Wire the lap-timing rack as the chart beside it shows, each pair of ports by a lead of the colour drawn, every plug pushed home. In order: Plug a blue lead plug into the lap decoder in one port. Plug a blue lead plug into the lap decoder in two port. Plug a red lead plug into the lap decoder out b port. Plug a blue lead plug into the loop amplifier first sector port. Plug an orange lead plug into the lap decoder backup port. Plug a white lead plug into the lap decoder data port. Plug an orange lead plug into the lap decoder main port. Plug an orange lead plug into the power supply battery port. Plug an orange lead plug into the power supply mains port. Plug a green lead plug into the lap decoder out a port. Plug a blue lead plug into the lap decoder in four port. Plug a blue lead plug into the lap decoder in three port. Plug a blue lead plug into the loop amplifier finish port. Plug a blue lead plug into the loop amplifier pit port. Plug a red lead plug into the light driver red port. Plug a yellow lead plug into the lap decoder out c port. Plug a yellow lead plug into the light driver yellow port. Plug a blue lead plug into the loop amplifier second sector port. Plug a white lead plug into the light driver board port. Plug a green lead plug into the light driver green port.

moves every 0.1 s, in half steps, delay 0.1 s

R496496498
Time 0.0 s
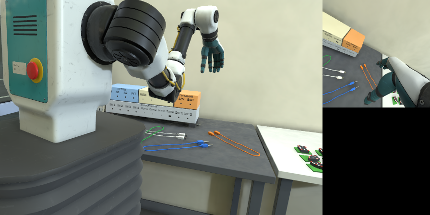C513 R551517490500600500554500584096t515488623i521606624m504606625r487607622l472604602e504529436

Rm500498500
Ri498500500m500481499r500489501l500498501
Ri496500500m500456485r500458494l502476507
Ri495500500m502446462r502437467l506446496
Rm502461457r503451448l507440468
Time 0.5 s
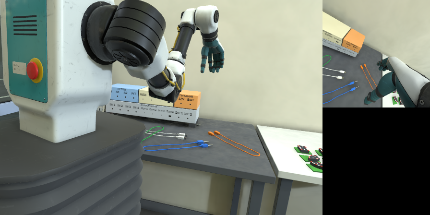C513 R551517490500600500554500584096t515488623i520606624m504593625r487598623l472602604e504529436

Ri498500500m502484471r502479458l505464455
Rl501490466
Rm500499494
Rm500500495r500500498l500502495
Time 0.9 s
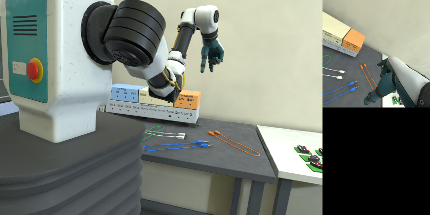C513 R551517490500600500554500584071t515488623i516605624m506544580r490539572l479538569e504529436

R497490501r500500498l500501497
R496476500r500500498l501500498e501480498
R496458498r500500498e500462496
R496442498e500448496
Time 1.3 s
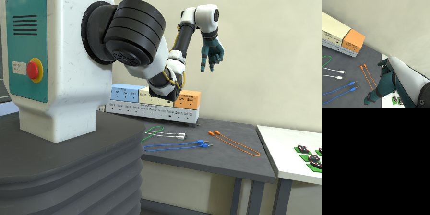C513 R551515490500600500554500584072t515488623i515606624m506544574r490539568l478539560e504528436

R496448498e502450496
R496456498r500501499e500458496
R498462499e498462495
R497462501e498460495
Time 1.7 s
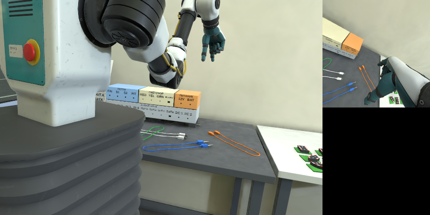C513 R551504490500600500554500584072t515488623i515606624m506544574r490539567l479539560e504517435

R497462501e498460495
R497474501e497472494
Re498488495
hold
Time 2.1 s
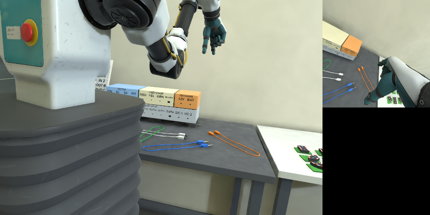C513 R551497490500600500554500584072t515488623i515606624m506544574r490540567l479539560e504509434

hold
hold
R496494498
R505506491500502500500t500509502i500492502
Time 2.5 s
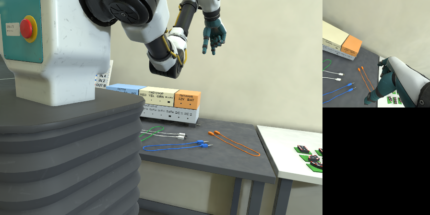C513 R551498491500600500554500584072t515488623i515606624m506544574r490540567l479539560e503509434

R526536473500506500500t500512502i500489502
R546562457502514501500t500513501i500487501
R553576447503522504500t500510500i500489500
R552574446504528505500t500509499i500490499
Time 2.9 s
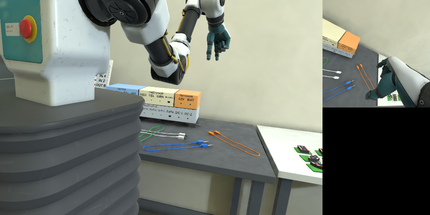C513 R556506486499600500559500581054t515500625i515594626m506544574r490540567l479539560e506516429

R548574444508532506500t500510500i500489500
R540574442510534507500t500511500i500488500
R536574437510534510500t500511500i500488500
R531576433514536512500t500509500i500489500
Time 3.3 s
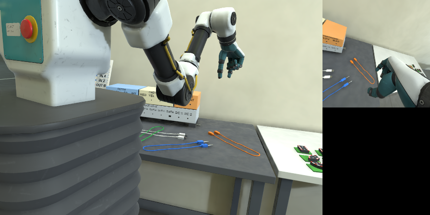C513 R567522474495600506575500566034t515512625i515579626m506544574r490540567l479539560e511530417

R525576432517538511500t500509500i500495500
R516576427519538510500t500500499i500498500
R509574421520538509500t501510498i501488497m500500498r500500498l500501498
R501570417523538508500t500501500i500498500m501500500r500500499l500501500
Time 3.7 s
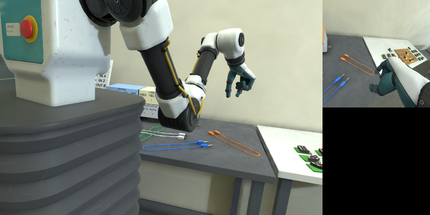C513 R572539460490597520590500544020t515522625i516570626m506544574r490540567l479539560e513544397

R493568415525540509500t500509498i500493498m500500499r500500498l500500499
R488566412526540507500t499499501i499505501m500500501r500500501l500500501
R485562410523540503500
R483558409521540502500l500500501
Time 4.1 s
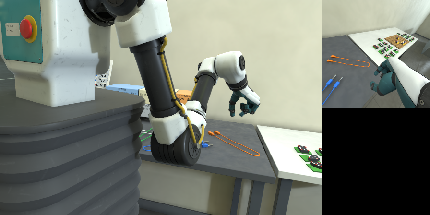C513 R572552445493593537598500520011t515528623i516563624m506544573r490540565l479539559e508555368

R481554408521540500500
R480550405519540499500
R481546404517540498500
R485544406513540498500
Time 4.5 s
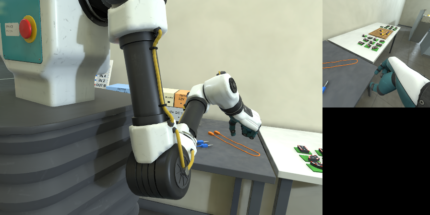C513 R569566423507585553599499488016t515525625i515568625m506544574r490540566l478539560e497555340

R487542405510540498500
R488542403508540498500
R490538404506540497500
R494530418504534497500
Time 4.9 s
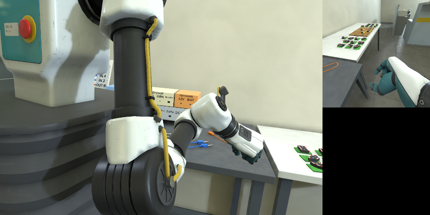C513 R566575403524580555592500460016t515525625i515568625m506544574r490540566l478539560e489548319

R497516455503520499500
hold
R500498504
hold
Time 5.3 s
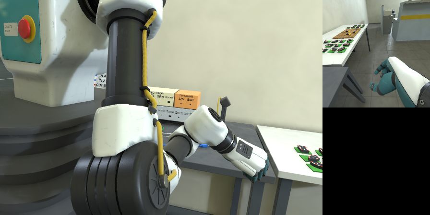C513 R566579391534578553584500446016t515525625i515568625m506544574r490540566l478539560e487543312

B500501502
B501506511
B502515526
R496496507498500499500 B503524542
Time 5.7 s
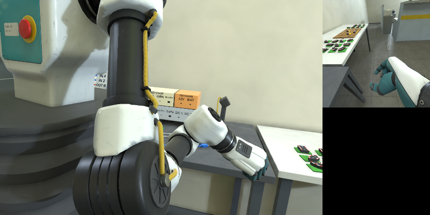C513 R565579393533578553585500447016t515525625i515568625m506544574r490540566l478539560e487543313

B503531555
B504536564
B504539570
B504541574
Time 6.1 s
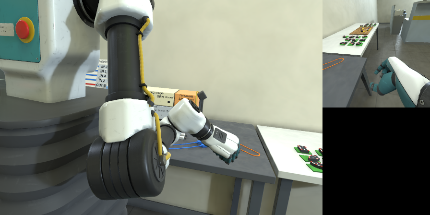C513 R552579419525578557592500460016t515525625i515568625m506544574r490540566l478539560e486544329

B504540572
B504538567
B503533558
B502526547
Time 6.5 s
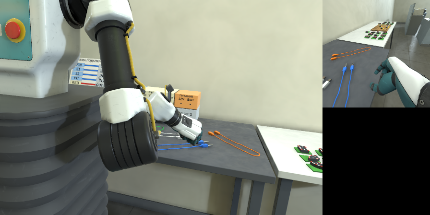C513 R529579452512578561598500480016t515525625i515568625m506544574r490540566l478539560e484544348

B502518533
B502510518
B502505510
B504506515
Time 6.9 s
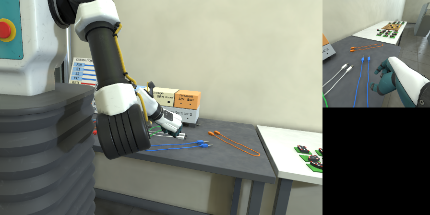C513 R514579465506579562600499490016t515525625i515568625m506544574r490540566l478539560e481543358

B509512529
B513519544
B517525557
B519529566
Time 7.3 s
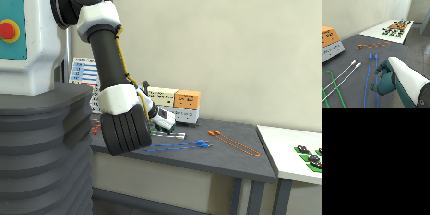C513 R505579476501578562600500499016t515525625i515568625m506544574r490540566l478539560e478544368

B520532571
B521533574
B520531572
B518529567
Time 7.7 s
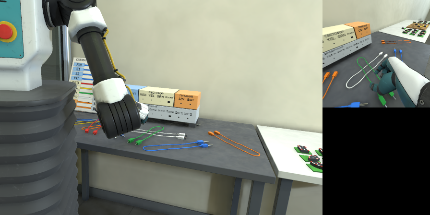C513 R474579504488578561598500519016t515525625i515568625m506544574r490540566l478539560e471544392

B516525558
B514520547
B510514532
B505507517
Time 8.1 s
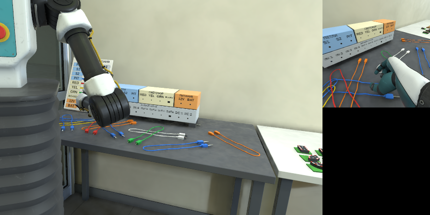C513 R445579522478579558593500536016t515525625i515568625m506544574r490540566l478539560e462543410

hold
hold
hold
hold
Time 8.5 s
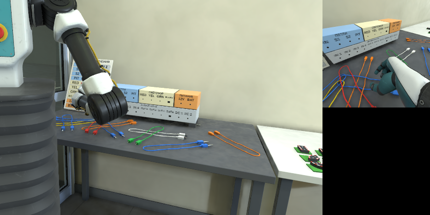C513 R440579524476579557592500539016t515525625i515568625m506544574r490540566l478539560e461543414

hold
hold
hold
hold
